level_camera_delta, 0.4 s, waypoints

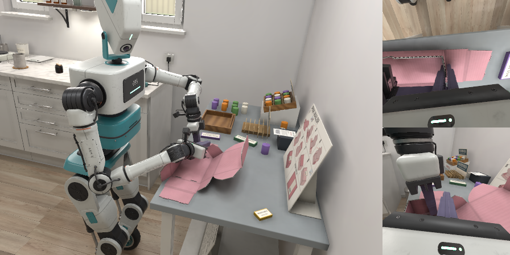R 120 621 1165, 54 23 81, 83 -1 -55, 0. L 85 676 1179, 21 98 -4, 19 0 98, 7. Base. Camera 1554, 3 42 91, 100 -7 0

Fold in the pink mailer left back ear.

R501508499498500501501 L500500499500500500502 B500500500
